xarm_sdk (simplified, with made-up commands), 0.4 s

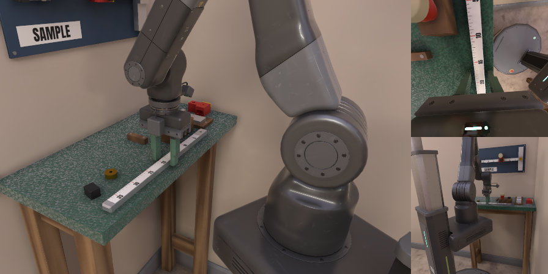R 383 117 869, -1 0 -100, -87 -49 0, 39. Base. Camera -177 396 1241, 73 -51 -45, -55 -83 5
arm.set_servo_cartesian([382.5, 117.4, 869.3, 179.7, 0.1, -60.4])
arm.set_gripper_position(299)
base.move(0.0, 0.0, 0.0)

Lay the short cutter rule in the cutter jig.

arm.set_servo_cartesian([382.3, 117.2, 864.7, 179.8, 0.1, -60.4])
